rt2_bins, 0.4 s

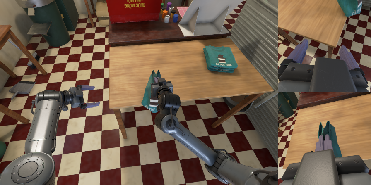R 546 -352 967, 81 -38 -44, -42 -91 0, 5. L 686 -37 888, 0 -82 -57, -97 15 -21, 93. Base. Head -32 56. Camera 220 -38 1507, 47 -30 -83, -53 -85 0

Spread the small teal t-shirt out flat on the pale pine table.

0 142 121 118 136 149 128 247 128 128 128 128 128 128 4 128 128 128 128 128
